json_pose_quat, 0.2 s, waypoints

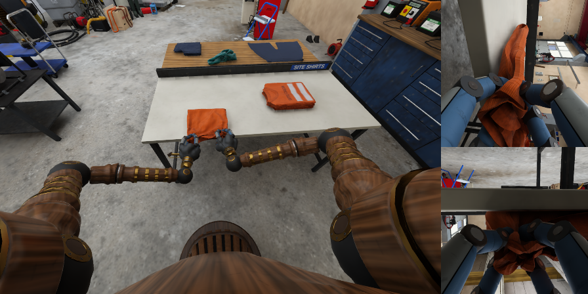R 711 -71 42, 95 11 -31, 13 73 67, 11, tips 0 -11 178, 17 1 178, -2 19 178, -14 3 178. L 704 120 33, 98 -9 -15, 17 70 70, 5, tips 0 11 179, 17 -2 180, 2 -13 181, -12 1 180. Base. Head -5 55. Camera 109 -6 761, 57 -5 -82, -9 -100 0
{"right": {"position": [0.711, -0.071, 0.042], "rotation": [0.530, 0.266, 0.764, 0.257], "gripper": 0.011, "thumb": [0.000, -0.011, 0.178], "index": [0.017, 0.001, 0.178], "middle": [-0.002, 0.019, 0.178], "ring": [-0.014, 0.003, 0.178]}, "left": {"position": [0.704, 0.120, 0.033], "rotation": [0.615, 0.322, 0.685, 0.221], "gripper": 0.005, "thumb": [0.000, 0.011, 0.179], "index": [0.017, -0.002, 0.180], "middle": [0.002, -0.013, 0.181], "ring": [-0.012, 0.001, 0.180]}, "base": [0.000, 0.000, 0.000], "head": [-0.087, 0.958]}

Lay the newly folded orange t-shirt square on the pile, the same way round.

{"right": {"position": [0.712, -0.072, 0.041], "rotation": [0.533, 0.265, 0.762, 0.257], "gripper": 0.000, "thumb": [0.000, 0.019, 0.156], "index": [-0.022, 0.000, 0.147], "middle": [0.000, -0.023, 0.146], "ring": [0.028, 0.000, 0.144]}, "left": {"position": [0.705, 0.120, 0.033], "rotation": [0.611, 0.324, 0.689, 0.219], "gripper": 0.000, "thumb": [0.000, -0.022, 0.156], "index": [-0.027, 0.000, 0.144], "middle": [0.000, 0.034, 0.141], "ring": [0.033, 0.000, 0.142]}, "head": [-0.089, 0.959]}
